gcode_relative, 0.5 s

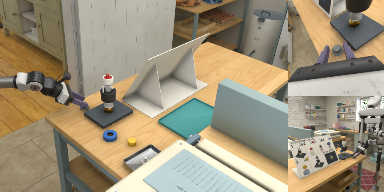R 704 -130 37, 54 -60 -59, -74 -67 1, 44. Base. Camera -331 -782 845, 79 29 -54, 36 -93 4

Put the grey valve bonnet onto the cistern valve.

G91 G1 X3.6 Y-3.3 Z-8.6
